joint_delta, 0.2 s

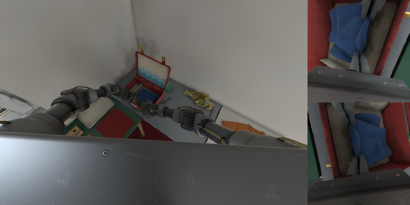R joints 38 -9 -89 48 -6 -51 32, 533 89 52, 56 10 -83, 76 -46 46, 8. L joints 50 24 -89 53 -30 -1 -16, 589 185 52, 27 -41 -87, -76 46 -45, 5. Torso joints 945. Base. Head 3 61. Camera 116 4 863, 48 3 -88, 5 -100 0

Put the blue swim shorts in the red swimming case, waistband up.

R499500499501500499500526 L501501500501499500500529 B500500500
